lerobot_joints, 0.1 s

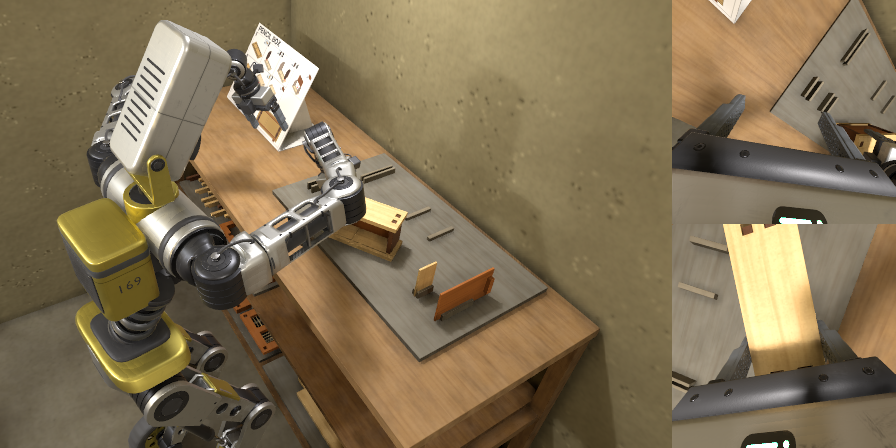R joints 96 3 -100 68 -102 102 132, 530 -61 114, 18 -44 -88, -93 -36 -1, 80. L joints 90 59 -71 99 -94 86 58, 518 276 207, 38 -15 -91, 27 -93 27, 99. Torso joints 364. Base. Camera -267 -839 1014, 52 55 -65, 75 -66 5
{"right_j1.pos": 96.1, "right_j2.pos": 3.0, "right_j3.pos": -99.6, "right_j4.pos": 67.8, "right_j5.pos": -102.3, "right_j6.pos": 102.3, "right_j7.pos": 131.6, "right_grip.pos": 72, "left_j1.pos": 89.6, "left_j2.pos": 59.3, "left_j3.pos": -70.6, "left_j4.pos": 99.1, "left_j5.pos": -94.4, "left_j6.pos": 85.9, "left_j7.pos": 58.0, "left_grip.pos": 90, "t1.pos": 364.5, "forward.pos": 0.0, "left.pos": 0.0, "turn_left.pos": 0.0}

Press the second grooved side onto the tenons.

{"right_j1.pos": 95.3, "right_j2.pos": 2.8, "right_j3.pos": -100.4, "right_j4.pos": 68.0, "right_j5.pos": -102.9, "right_j6.pos": 101.9, "right_j7.pos": 132.3, "right_grip.pos": 63, "left_j1.pos": 89.5, "left_j2.pos": 59.3, "left_j3.pos": -70.6, "left_j4.pos": 99.1, "left_j5.pos": -94.5, "left_j6.pos": 85.8, "left_j7.pos": 58.0, "left_grip.pos": 90, "t1.pos": 364.9, "forward.pos": 0.0, "left.pos": 0.0, "turn_left.pos": 0.0}
